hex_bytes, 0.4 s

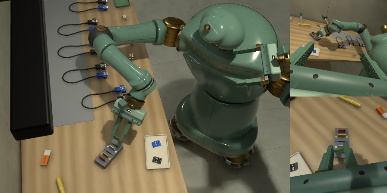R -100 1149 672, -42 70 -57, -88 -19 43, 23. L 293 912 784, -95 29 7, 3 -12 99, 110. Camera 1241, 0 81 59, 100 0 0

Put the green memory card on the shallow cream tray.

7D068477888F66F235CF7800800800800800800000
